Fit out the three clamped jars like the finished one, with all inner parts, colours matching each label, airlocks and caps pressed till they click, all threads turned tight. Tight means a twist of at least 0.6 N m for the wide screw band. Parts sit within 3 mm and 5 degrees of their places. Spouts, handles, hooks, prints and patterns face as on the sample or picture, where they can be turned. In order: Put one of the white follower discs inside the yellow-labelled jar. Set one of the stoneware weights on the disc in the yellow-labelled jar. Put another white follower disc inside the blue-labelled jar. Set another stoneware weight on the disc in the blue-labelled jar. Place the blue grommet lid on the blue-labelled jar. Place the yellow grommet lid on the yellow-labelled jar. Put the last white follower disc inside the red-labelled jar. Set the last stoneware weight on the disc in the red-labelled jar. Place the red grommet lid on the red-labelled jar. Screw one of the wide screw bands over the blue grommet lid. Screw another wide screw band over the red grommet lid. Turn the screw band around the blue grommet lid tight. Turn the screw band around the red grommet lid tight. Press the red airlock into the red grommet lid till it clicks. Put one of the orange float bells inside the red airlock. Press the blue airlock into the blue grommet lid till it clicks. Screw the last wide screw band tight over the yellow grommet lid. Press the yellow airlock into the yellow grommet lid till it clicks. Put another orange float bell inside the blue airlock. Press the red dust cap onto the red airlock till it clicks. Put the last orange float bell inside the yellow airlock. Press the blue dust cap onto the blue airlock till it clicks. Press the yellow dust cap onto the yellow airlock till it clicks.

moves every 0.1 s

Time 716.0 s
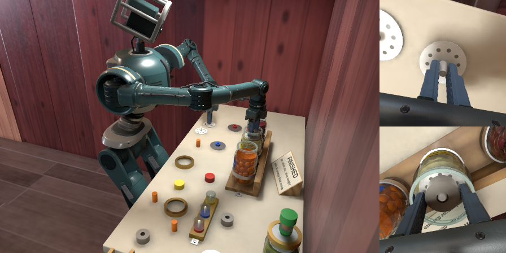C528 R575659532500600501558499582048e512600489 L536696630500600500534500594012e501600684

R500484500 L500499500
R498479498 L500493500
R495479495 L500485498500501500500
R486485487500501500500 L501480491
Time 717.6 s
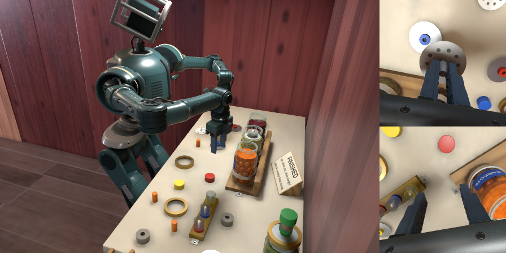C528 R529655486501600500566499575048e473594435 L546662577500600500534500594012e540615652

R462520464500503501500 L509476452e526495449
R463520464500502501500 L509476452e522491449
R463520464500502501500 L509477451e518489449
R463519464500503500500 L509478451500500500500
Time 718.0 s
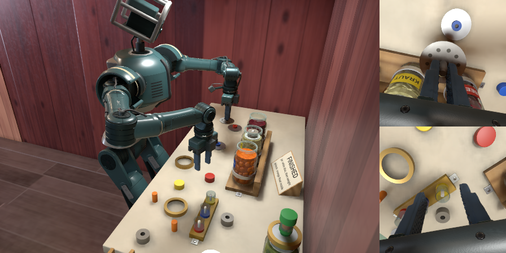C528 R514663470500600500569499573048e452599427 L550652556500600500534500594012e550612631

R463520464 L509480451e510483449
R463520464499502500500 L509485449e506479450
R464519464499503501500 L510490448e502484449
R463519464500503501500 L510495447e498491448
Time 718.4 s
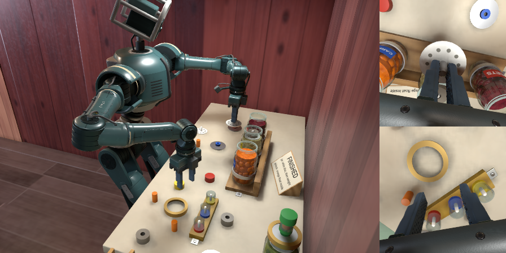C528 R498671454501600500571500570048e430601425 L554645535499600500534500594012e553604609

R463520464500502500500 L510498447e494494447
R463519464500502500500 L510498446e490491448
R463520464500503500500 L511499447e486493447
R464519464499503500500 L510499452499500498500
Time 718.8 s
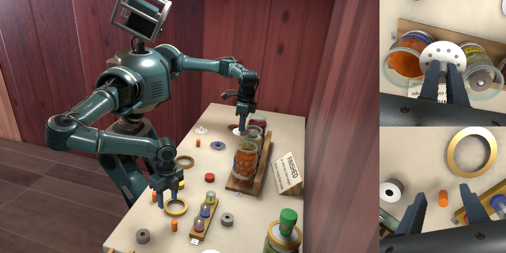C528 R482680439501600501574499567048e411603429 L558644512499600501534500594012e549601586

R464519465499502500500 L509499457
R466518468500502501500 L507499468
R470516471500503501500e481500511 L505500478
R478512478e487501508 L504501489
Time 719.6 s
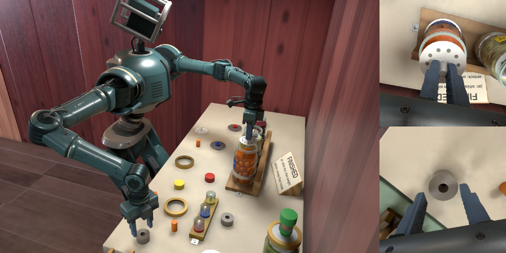C528 R464690421500600500577500564048e398602435 L562644497500600500534500594012e542599569

hold
hold
R501500500500500500516 L500508500
L499516500
L499519501
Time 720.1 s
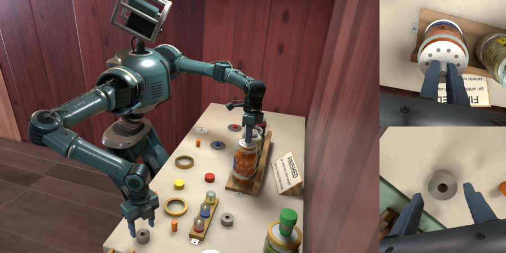C528 R465690421500600500577500564063e398602435 L561648497500600500534500594012e542601569

R500501500 L500516501
R500506501 L500514500
R500511501 L500514499
R500513500 L500514500
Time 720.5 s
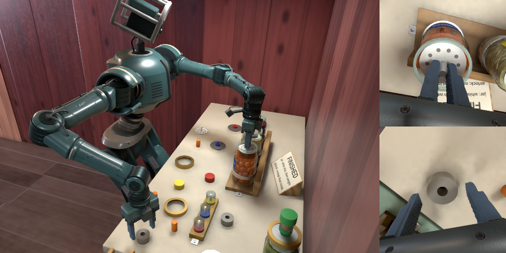C528 R465693421500600500577500564064e399602434 L561655497500600500534500594012e542605570

R500513500 L499514500
R500511500 L500512500
R500507500 L500508500
R501504500
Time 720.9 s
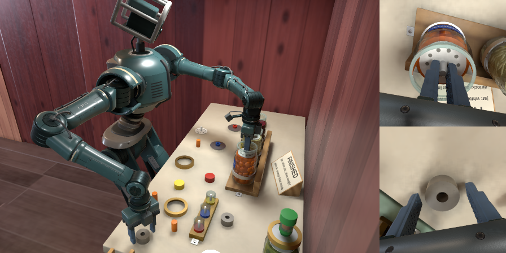C528 R465697421500600500577500564064e402603433 L561659497500600500534500594012e542607570

hold
R500500500
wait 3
R500500500500500500478 L500501500500500500530
L500501500500499500500
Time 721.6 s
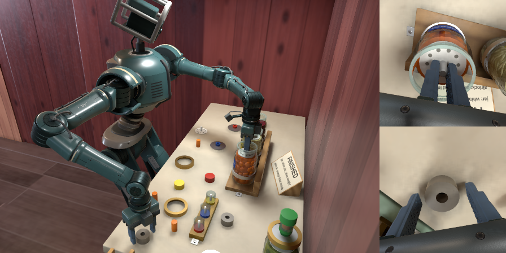C528 R465697421500600500577500564061e402603433 L561659497500600500534500594013e542608570

hold
L500498500
L500492500500501500500e501491500
R500499500 L500485500e501488499
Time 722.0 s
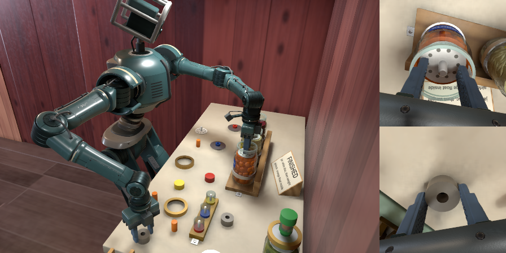C528 R465697421500600500577500564046e402603433 L561658497500600500534500594042e542606570

R500493500 L500479502
R502485501 L499478506
R507480506 L496484517
R514479511 L492491529
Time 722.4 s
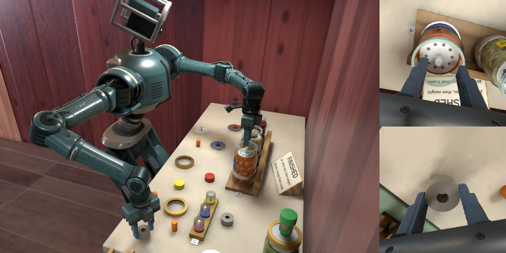C528 R466692422500600500577500564046e400603434 L560650500500600500534500594042e544603574

R525478518 L490497540
R533477524 L488500547
R537477528 L487505551
R539478529 L487511551
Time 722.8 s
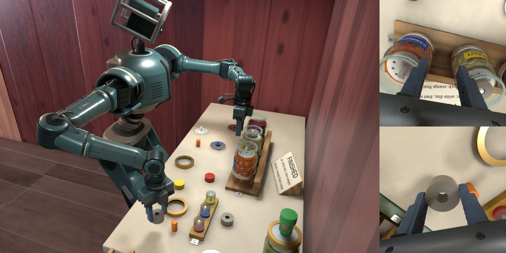C528 R478682431500600500577500564046e407603431 L556649519501600499534500594042e552605594

R539479530 L487522548e506513548
R539479530 L488530544501501502500e503513545
R540479530e543497491 L489535542e500515541
R540480530 L490536540e496520540
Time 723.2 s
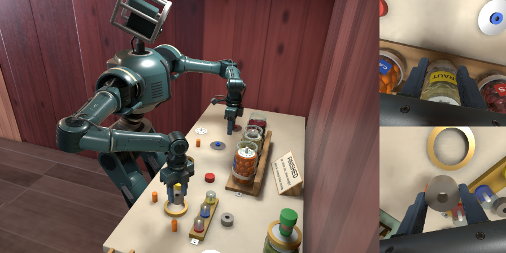C528 R495674445500600500577500564046e424603426 L550661538500600500535500594042e553611613

R540478530 L490535539e494517539
R539480530 L489536539
R540480529 L490535538
R540479529 L490534538
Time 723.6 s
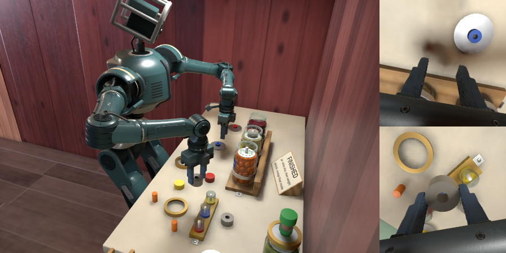C528 R512665457500600500577500563046e444599426 L546676554500600500535500594042e549618630

R539479530 L491533535
R540479531 L492529531
R540479530 L494521523
R540480530 L496515515
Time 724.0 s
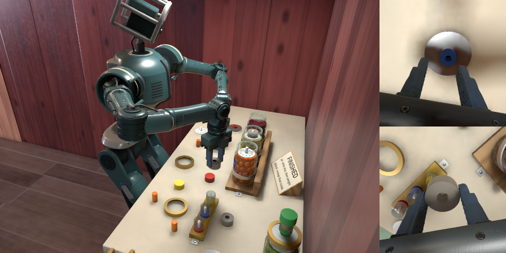C528 R529656471500600500577500563046e465596431 L542688567500600500535500594042e544622642

R540480530e544488522 L498508507
R540482530e542487525
R541484530
R540489530
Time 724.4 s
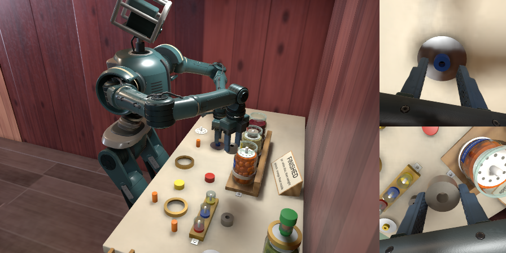C528 R546648484500600500577500563046e483591442 L542690569500600500535500594042e543623644

R538494529
R533499525
R525502518
R517503512
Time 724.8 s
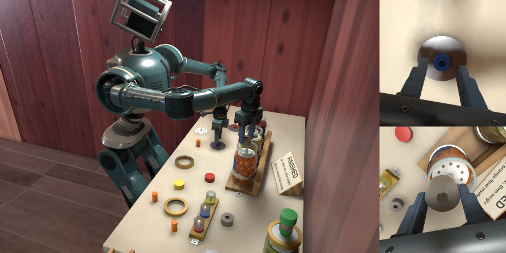C528 R560647495500600500577500563046e496591455 L542690569500600500535500594042e543623643

R509501506
hold
hold
hold
hold
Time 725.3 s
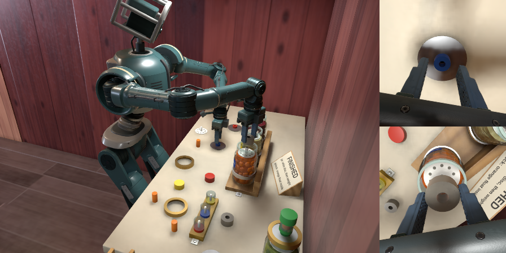C528 R562647496500600500577500563046e498591457 L542690569500600500535500594042e543623643

R500510500 L501505500500500500503
R500519500501500500500 L502509499
R499521500 L501511499
R499517499 L500511499
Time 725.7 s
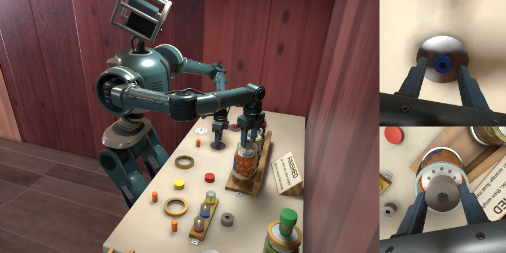C528 R562653496500600501577499564046e498594456 L542693569500600500535500594045e542624643

R500515500 L500509500
R500514500 L500507500
R500511500
R500508500
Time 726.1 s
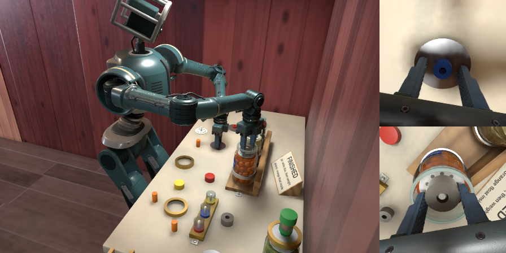C528 R562659496500600501577499564046e498597456 L543696569500600500535500594045e542626642

R500504500 L500500500
hold
hold
R500503500500500500510 L500500500500499500478
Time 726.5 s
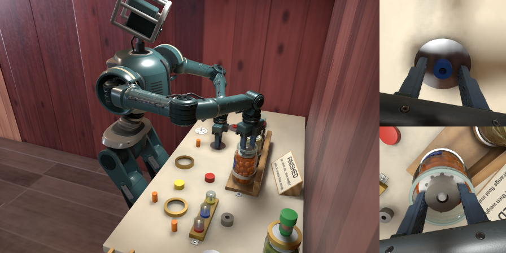C528 R562660496500600501577500564046e498598456 L542696569500600500535500594043e542626642

R500503500500500500503 L500500500500498500500
hold
R500500500
R500492500
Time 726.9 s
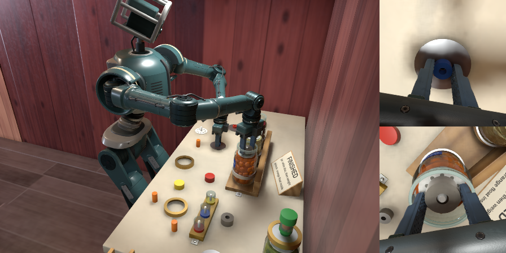C528 R562660496500600501577500564049e498598457 L542696569500600500533500594025e542626643

R500483499 L500498500
R499478498 L500492500500501500500
R498478495 L501484498
R493483485500501500500 L502475493500501500500
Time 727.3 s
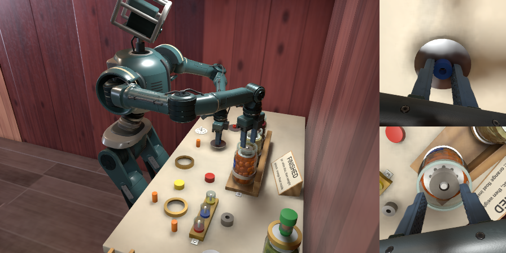C528 R561651495500600501577499563049e497594456 L543692568500600500534500594025e542624643

R488491473500503500500 L504467487e509486490
R483497462500503500500 L506460479e512483483
R480501454500503500500 L507457475e513483477
R478507451500503500500e469501473 L507456473
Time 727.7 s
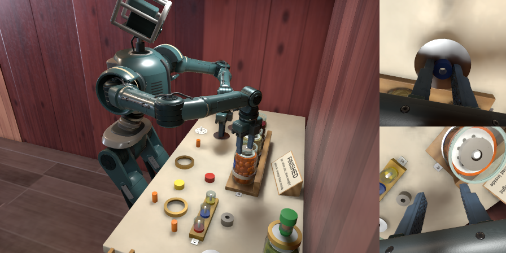C528 R554650478501600501580499560049e488593446 L545675560500600500535500594025e547618636

R478513451500504501500e469503476 L508456472
R479519453500504501500 L508456471
R479524454499503500500 L508457471
R480524455499503500500 L509459469
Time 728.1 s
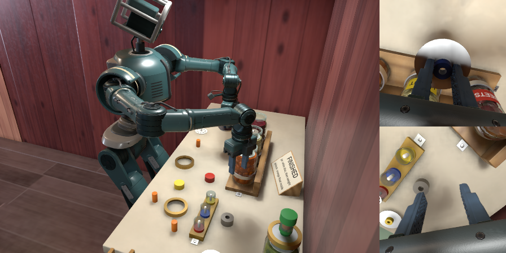C528 R545659457500600500583500556049e475596436 L549656547500600500535500594025e552610624

R480524455500503500500 L510462466
R480525455500503500500 L511471460
R480526455500504500500 L512480454500500499500
R481525454500504500500 L513488451
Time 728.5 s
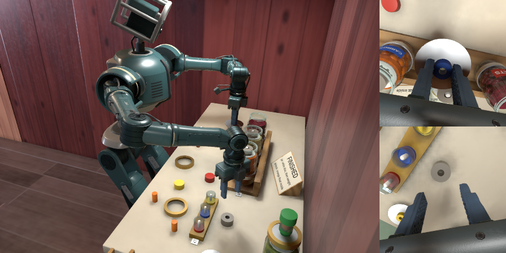C528 R537670438500600501586500551049e464601431 L553644530500600500535500594025e553604606

R480525455500503500500 L514493450
R480525455499503500500 L514495449
R480524455499503500500 L514495450e485490450
R481524455500504500500 L513496454e481488453
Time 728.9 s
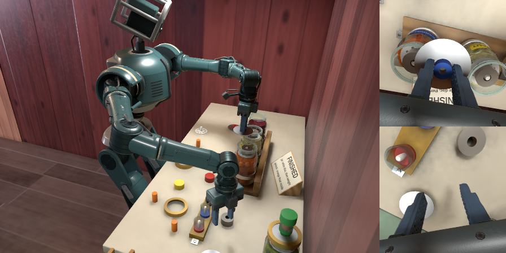C528 R529680418500600500588500547049e457605428 L559642508499600501535500594025e549600584

R480525455500504500500e492510499 L512496460
R481524459500503500500e496508500 L509498470
R485518464499503499500 L507497480
R488516474499503500500 L504500491
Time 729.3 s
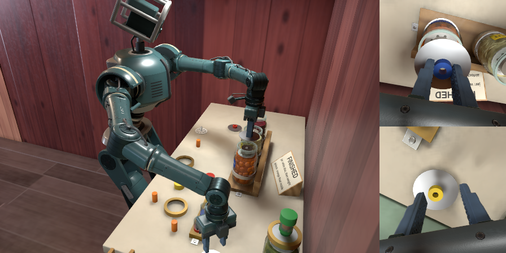C528 R521689402500600500590500543049e456609428 L562641497499600501535500594025e541596569

R493511482
R497505491500501500500 L501500499499500499500
hold
hold
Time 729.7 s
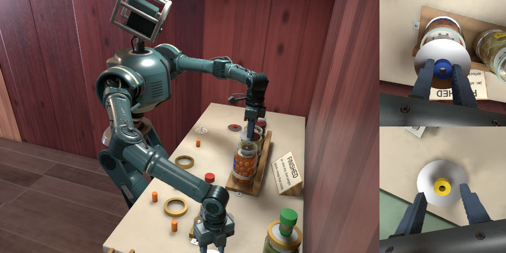C528 R520692398500600500591500542049e457611429 L563641497500600500535500594025e541596568

hold
R500509501500500500495 L499507500
R499517501 L497515501
R500516501 L496519501
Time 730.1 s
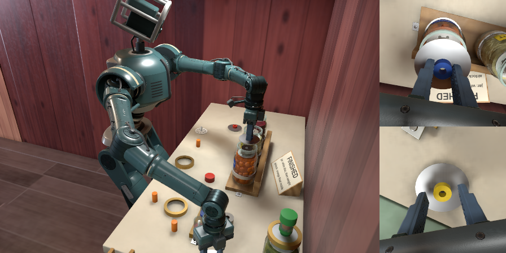C528 R520696399500600501591500542044e457612429 L562645497500600500535500594025e541598569

R500509500 L496518501
L498514501501500500500
R500501500 L499509500
L499506500
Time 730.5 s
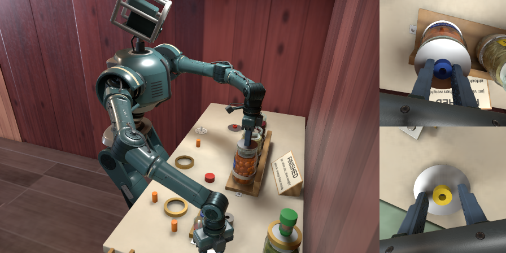C528 R520697399500600500591500542044e458613430 L561650497500600501535499594025e542601569

L500506500
hold
L500501500
hold
hold
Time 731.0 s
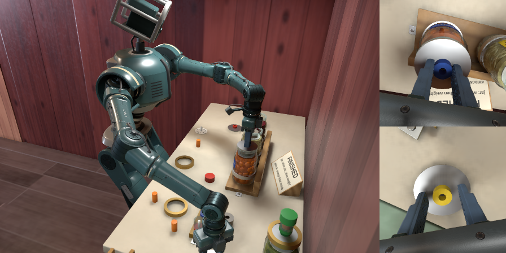C528 R520697399500600500591500542044e458613430 L561652497500600501535499594025e542602569

R500500500499500500479 L500500500500499500513
hold
R500500500500500500500 L500500500500499500500
L500499500
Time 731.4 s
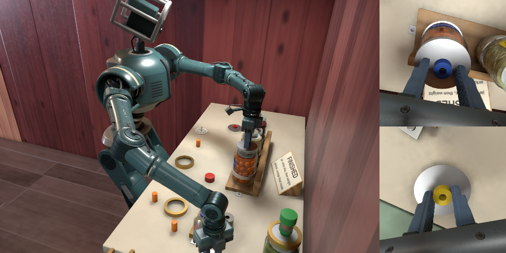C528 R520698399500600500591500542025e458613429 L561652497500600501534500594038e542602569

L500493500
R500499500 L499486501500501500500
R500492500 L497485508
R501484502 L494488518
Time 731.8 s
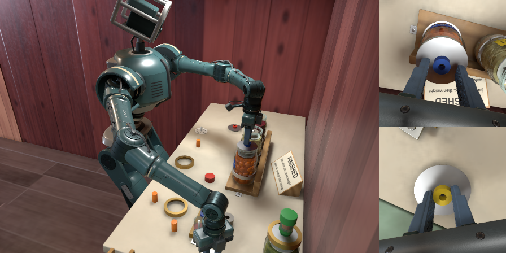C528 R520697399500600500591500542025e458613429 L561647498500600501534499594038e543600571

R505478509500499500500 L490494530
R510476518500498500500 L486500540500500501500
R516474528500497500500 L483508546
R520473537500497500500 L482515549e515512549
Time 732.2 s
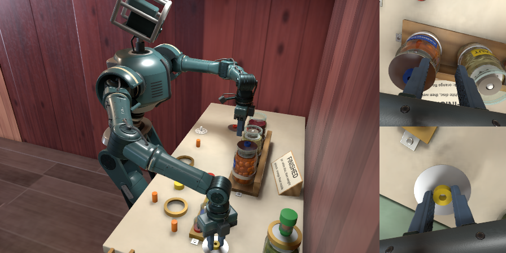C528 R524687406500600500590500544025e456608428 L555647513500600500534500594038e550603588

R523473541500497500500 L482521549e511512548
R524473543500497500500 L483524547
R524473543 L483525546
R523473543501498500500 L483526546
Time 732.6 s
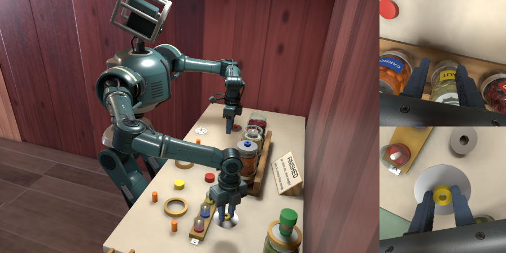C528 R534675424500600499588500547025e460604429 L548656533500600500534500594038e553609608

R523474543501497500500e521488506 L483526545
R524474543500497501500e522486509 L484526546
R524473543500497500500e524487510 L484525546500500501500
R523473543500497500500 L484525546
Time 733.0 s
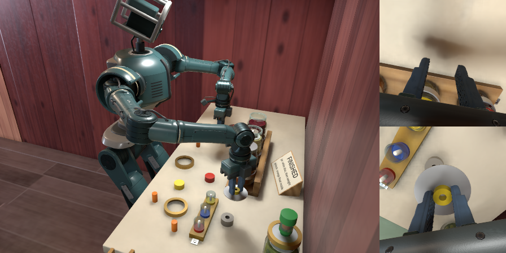C528 R543664442500600500586500551025e469599433 L540667553500600500534500594038e550614628

R523473542500497500500 L483524544
R524474542501497500500 L483525544
R524474543501497500500 L484525545
R524474544500497500500 L484525545
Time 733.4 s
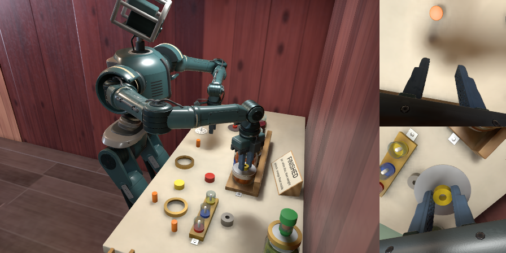C528 R553652461500600500584500555025e481594440 L533678572500600500534500594038e542618646

R524477544500497500500 L485522541
R525481545500497500500 L488519535
R526487546500497500500 L491515526
R527492548500497500500 L494510518
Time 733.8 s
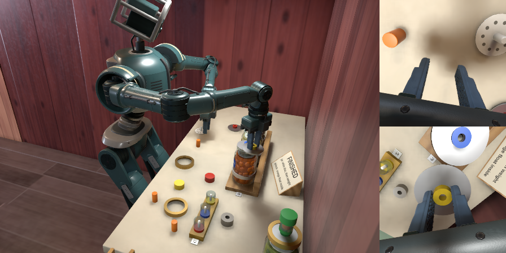C528 R564644480500600500581500558025e494591452 L528687587500600500534500594038e532618661

R527496548500497500500 L497505509
R526498548
R524499544501498499500
R522499539501497499500
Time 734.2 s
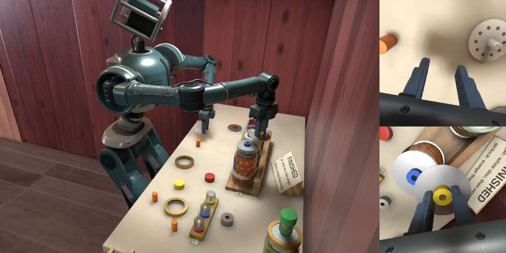C528 R574643501500600500579500561025e506591470 L527688589500600500534500594038e531617663

R516499529500497500500
R511499520
R506499509500499499500
hold
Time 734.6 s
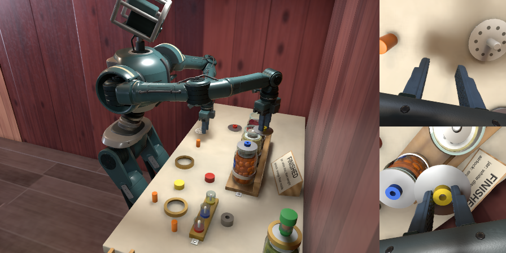C528 R579643510500600500577500563025e510591481 L527688589500600500534500594038e531617663

hold
hold
B499501500
B497505500
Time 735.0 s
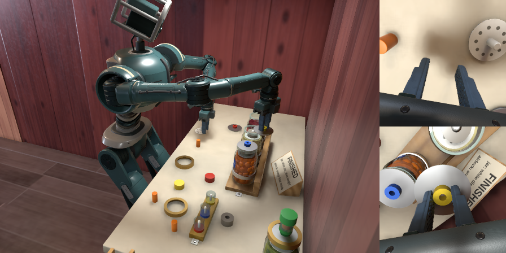C528 R579643510500600500577500564025e510591481 L527688589500600501534499594038e531617663

B492512500
B487521500
B484527500
B482529500
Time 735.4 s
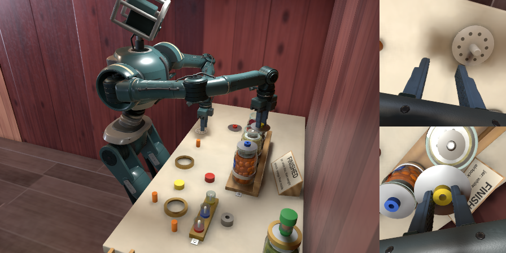C528 R577642519500600500577500564025e508591490 L525688598500600501534499594038e529617672

B483527500
B486523500
B491515500
L500500500 B496506500
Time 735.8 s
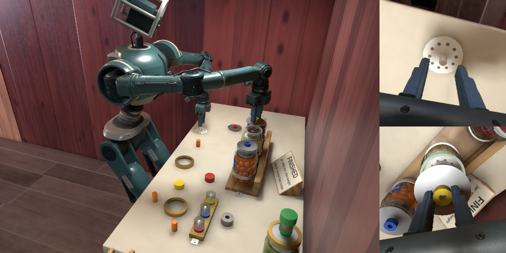C528 R575642531500600500577500564025e506591501 L523688610500600500534500594038e527617683

hold
hold
hold
R500500501
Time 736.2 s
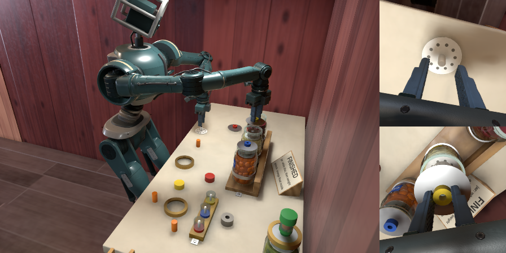C528 R575642530500600500577500564025e506591501 L523688610500600500534500594038e526617683

hold
hold
R500507501 L501506499500500500493
R499515502 L501512498
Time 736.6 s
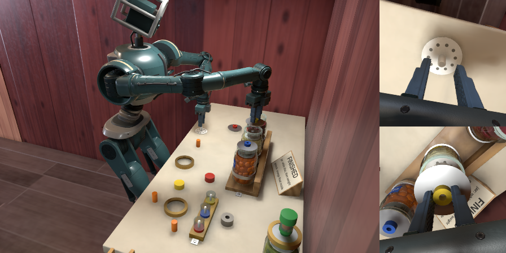C528 R575645531500600500577500564025e506592501 L523690610500600500534499594031e526618683

R499519503 L500515498
R499518503 L500514500
R499514502 L500512501
R500509500 L500508500499500500500
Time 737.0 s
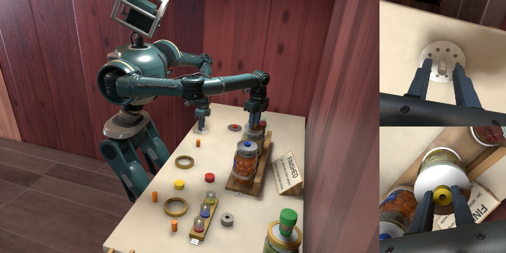C528 R575651532500600500577500564025e506595501 L523695609500600500534500594031e527620682

R500506500
R500506500
hold
hold
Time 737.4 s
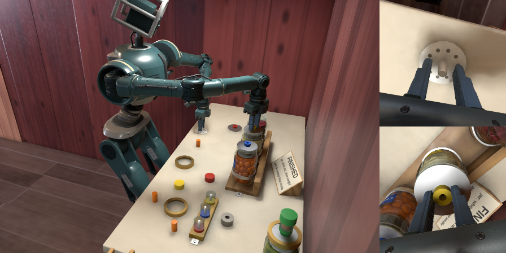C528 R575653532500600500577500564025e506597501 L523696609500600500534500594031e526621682

hold
R500500500500500500539 L500500500500499500478
hold
hold
